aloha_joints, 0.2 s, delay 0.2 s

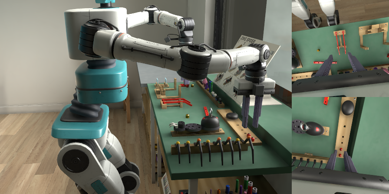R joints 78 26 -80 65 -102 90 -54, 579 -196 67, -1 0 -100, 100 2 -1, 28. L joints 101 47 -102 115 -85 84 -113, 410 192 137, 0 0 -100, -2 100 0, 64. Torso joints 327. Base. Camera 161 -1146 497, 4 95 -31, 100 -5 -2
[1.755, 0.827, -1.777, 2.001, -1.488, 1.459, -1.967, 0.50, 1.354, 0.461, -1.395, 1.126, -1.774, 1.566, -0.941, 0.22, 0.327, 0.000, 0.000, 0.000]

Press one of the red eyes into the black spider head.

[1.754, 0.828, -1.776, 2.000, -1.487, 1.458, -1.968, 0.50, 1.332, 0.450, -1.405, 1.114, -1.794, 1.531, -0.938, 0.22, 0.327, 0.000, 0.000, 0.001]
